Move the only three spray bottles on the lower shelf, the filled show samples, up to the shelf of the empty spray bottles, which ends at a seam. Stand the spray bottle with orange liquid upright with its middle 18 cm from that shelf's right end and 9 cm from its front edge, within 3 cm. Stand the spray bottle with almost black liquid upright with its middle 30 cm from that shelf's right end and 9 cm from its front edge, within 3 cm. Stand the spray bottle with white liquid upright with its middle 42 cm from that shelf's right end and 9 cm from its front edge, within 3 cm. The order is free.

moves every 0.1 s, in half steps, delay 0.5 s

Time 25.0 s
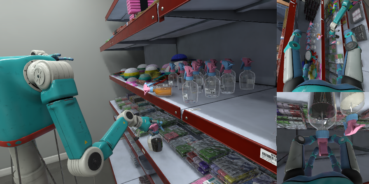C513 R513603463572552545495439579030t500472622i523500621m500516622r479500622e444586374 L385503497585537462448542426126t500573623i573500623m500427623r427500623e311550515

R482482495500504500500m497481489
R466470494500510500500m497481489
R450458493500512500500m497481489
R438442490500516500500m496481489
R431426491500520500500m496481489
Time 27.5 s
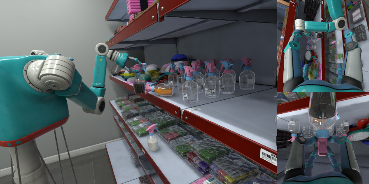C513 R503516477584553508530440574026t500476621i523500621m500515622r479500622e438553453 L385503497585537462448542426126t500573623i573500623m500427623r427500623e311550515

R562518519
R550518516
R529514510
R512512503
R504506498
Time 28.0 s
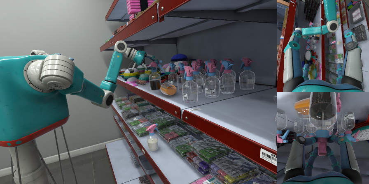C513 R527519486584553508531440574026t500476621i523500621m500515622r479500622e450548453 L385503497585537462448542426126t500573623i573500623m500427623r427500623e311550515

hold
hold
hold
hold
R498496496499498498500
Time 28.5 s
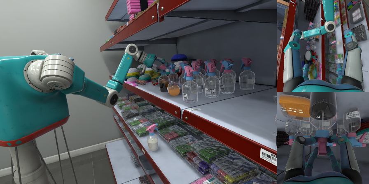C513 R535524489584553509530440574026t500476621i523500621m500515622r479500622e454548452 L385503497585537462448542426126t500573623i573500623m500427623r427500623e311550515

hold
R496496497
hold
hold
R498494496
